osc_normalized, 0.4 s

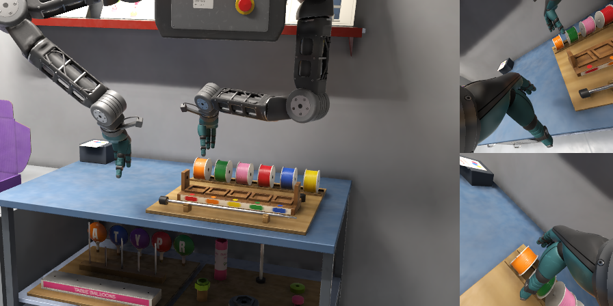R 338 50 131, 0 0 -100, 100 0 0, 96, tips 15 -12 123, 21 106 124, 4 106 125, -13 107 122. L 30 274 134, 1 0 -100, -100 0 -1, 96, tips 15 12 123, 21 -106 124, 4 -106 125, -13 -107 122. Base. Camera -1491 -25 544, 97 -1 -23, 0 -100 3

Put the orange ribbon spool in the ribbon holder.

[0.000, 0.000, 0.000, 0.000, 0.000, 0.000, -1.00, 0.000, 0.000, 0.000, 0.000, 0.000, 0.000, 0.000, 0.000, 0.000, 0.000, 0.000, 0.000, 0.000, 0.000, 0.000, 0.000, 0.000, 0.000, -1.00, 0.000, 0.000, 0.000, 0.000, 0.000, 0.000, 0.000, 0.000, 0.000, 0.000, 0.000, 0.000, 0.124, 0.427, -0.279]
